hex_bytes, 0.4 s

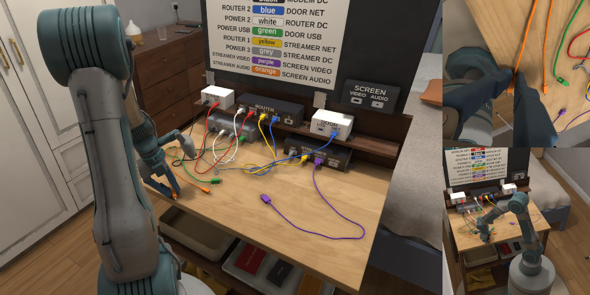R -177 622 689, 30 95 4, 89 -29 35, 10. Base. Camera 645, -3 56 83, 100 5 0

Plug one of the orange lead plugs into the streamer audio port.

7F27EE85880A7F8808B9B800800800
